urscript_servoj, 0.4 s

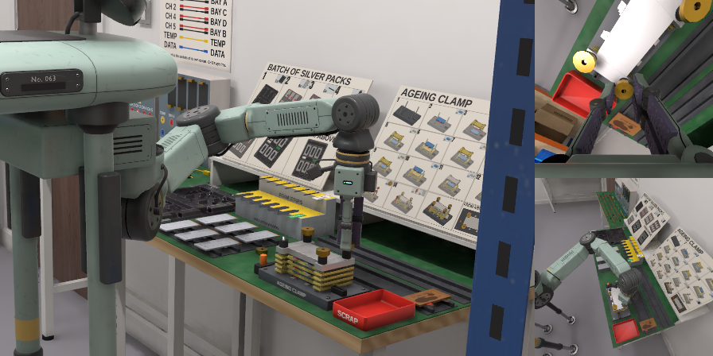R joints -38 100 72 112 73 102 156, 630 -147 915, 0 0 -100, 81 58 0, 24. Torso joints 583. Base. Camera -547 -1298 1424, 63 74 -23, 77 -64 4
servoj([-0.6590, 1.7520, 1.2648, 1.9633, 1.2796, 1.7767, 2.7253])
rq_move(203)
set_torso([0.583])
set_base([0.000, 0.000, 0.0000])

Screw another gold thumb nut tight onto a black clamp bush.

servoj([-0.6563, 1.7434, 1.2599, 1.9635, 1.2856, 1.7847, 2.8593])
rq_move(215)
set_base([0.000, 0.000, 0.0001])
